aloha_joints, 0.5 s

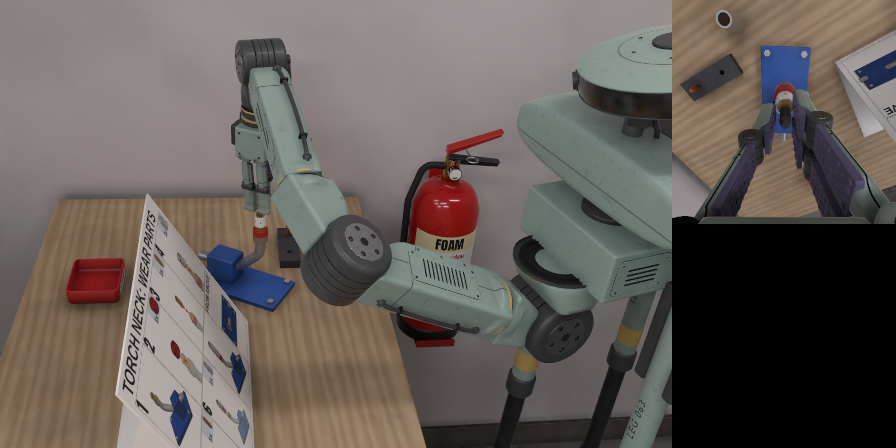R joints 0 112 67 84 -112 -114 -49, 568 -359 196, -1 0 -100, 69 72 0, 15. Torso joints 578. Base. Camera 904 709 863, -35 -77 -54, -93 38 6
[0.000, 1.961, 1.170, 1.464, -1.957, -1.981, -0.862, 0.13, 0.578, 0.000, 0.000, 0.000]

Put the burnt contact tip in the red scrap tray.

[0.000, 1.960, 1.166, 1.465, -1.954, -1.985, 0.238, 0.12, 0.577, 0.000, 0.000, 0.000]
